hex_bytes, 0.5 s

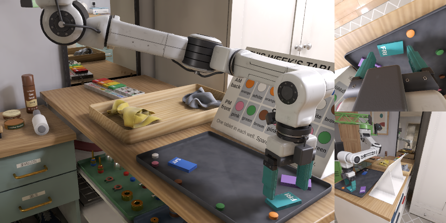R 261 420 664, 0 100 0, -92 0 -40, 82. Base. Camera 464, 0 34 94, 100 0 0

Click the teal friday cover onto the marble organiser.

80080F9438027FD81D2EC800800800
